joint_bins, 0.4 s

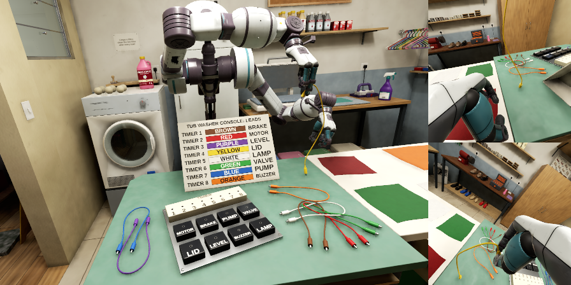R joints 131 -4 -92 96 76 -91 101, 565 322 386, -1 0 -100, 100 -1 -1, 0, tips 22 44 153, 25 71 155, 9 55 79. L joints -9 35 42 127 69 -77 10, 423 477 85, 4 -40 -92, -100 -10 0, 17, tips 24 -32 133, 25 -85 136, 9 -54 93. Torso joints 509. Base. Camera 1442 -127 536, -93 8 -35, 11 99 -7

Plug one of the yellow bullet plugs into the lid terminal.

128 128 128 129 128 128 129 0 128 128 128 128 128 128 128 128 128 154 117 111 121 77 137 194 37 128 128 128 128 128 128 128 128 128 128 128 128 128
